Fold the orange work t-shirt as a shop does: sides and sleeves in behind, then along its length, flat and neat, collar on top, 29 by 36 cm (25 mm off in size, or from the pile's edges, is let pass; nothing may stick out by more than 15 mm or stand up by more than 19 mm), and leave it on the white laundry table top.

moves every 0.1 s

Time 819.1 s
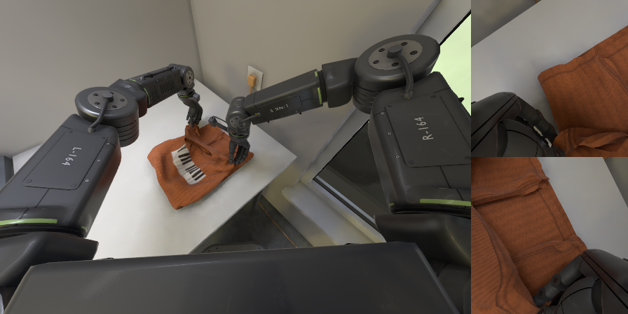C557 R496624329475579444532561572000t511533605i522540605m502542605r490538602l477540592e564539316 L453624375469582452456443430000t514466605i517451604m502457607r489461602l477460591e437557310 E497556

hold
R500500499 L500499498
hold
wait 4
R499499499 L499499497
hold
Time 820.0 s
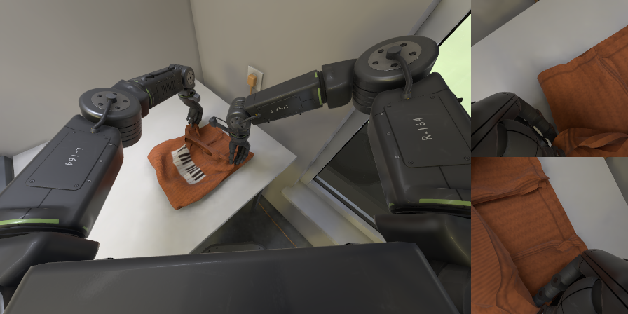C557 R496624329475579444532561572000t511533605i522540605m502542605r490538602l477540592e564539316 L453624375469582452456443431000t514466605i517451604m502457607r489461602l477460591e438558310 E497556

hold
L500499497
hold
hold
hold
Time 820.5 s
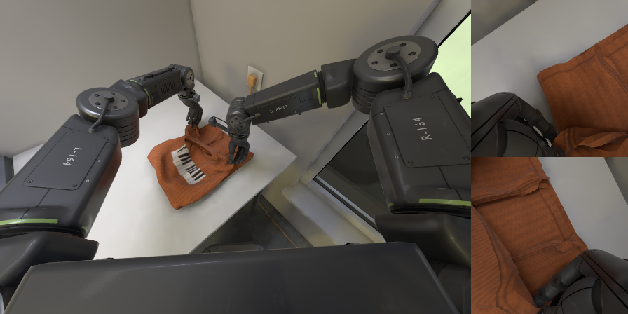C557 R496624329475579444532561572000t511533605i522540605m502542605r490538602l477540592e564539316 L453624374469582452456443431000t514466605i517451604m502457607r489461602l477460591e437557310 E497556

R501500499501500499500 L501499497501500499500
R503501499502500499500 L501500497502500498500
R505502499503500498500 L502501497503501498500
R506503499504500498500 L502502496503501498500
R507504499505500497500 L503503496503500498500
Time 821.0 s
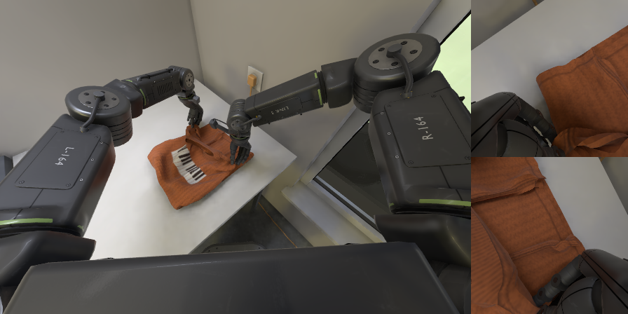C557 R497625329476582447533558575000t511533605i522540605m502542605r490538602l477540592e564538316 L453625374471584455454446429000t514466605i517451604m502457607r489461602l477460591e434556309 E497556

R506504500505500497500e496496500 L502503496503500497500
R506503500504500497500e496496500 L502502496503500497500
R505502500504500498500e497497500 L502501496503500498500
R503501499e498498500
L501500498
